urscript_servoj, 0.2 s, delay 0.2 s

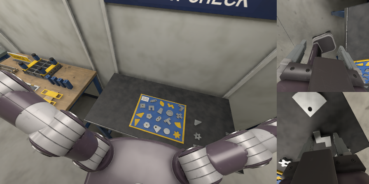R joints 64 72 7 81 0 21 -23, 252 -590 18, 0 0 -100, -66 -75 0, 60. L joints 68 13 36 113 0 17 -11, 168 460 195, 0 0 -100, 84 -54 0, 94. Torso joints 861. Base. Camera 14 8 879, 59 8 -80, 13 -99 0
servoj([1.1255, 1.2517, 0.1152, 1.4090, -0.0002, 0.3597, -0.4013]) # right
rq_move(92) # right
servoj([1.1926, 0.2234, 0.6352, 1.9809, -0.0075, 0.2998, -0.1872]) # left
rq_move(0) # left
set_torso([0.861])
set_base([0.000, 0.000, 0.0000])

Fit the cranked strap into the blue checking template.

servoj([1.1238, 1.2460, 0.1195, 1.4168, -0.0089, 0.3460, -0.3915]) # right
rq_move(175) # right
set_base([0.000, 0.000, -0.0001])
